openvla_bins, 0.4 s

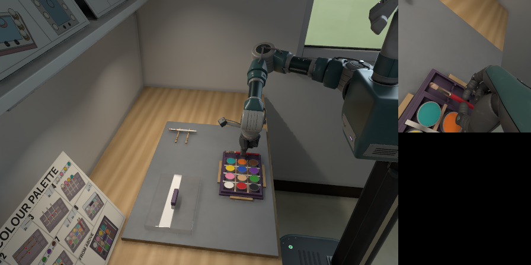R 174 88 1190, -5 89 45, 18 -43 88, 0, tips 18 35 106, 20 53 108, 6 45 64, -10 42 58, -21 41 52. Base. Camera 798, 1 -82 -57

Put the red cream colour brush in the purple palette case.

130 130 129 127 129 127 0 128 128 129 128 128 128 128 128 128 128 128 128 128 128 128 128 128 128
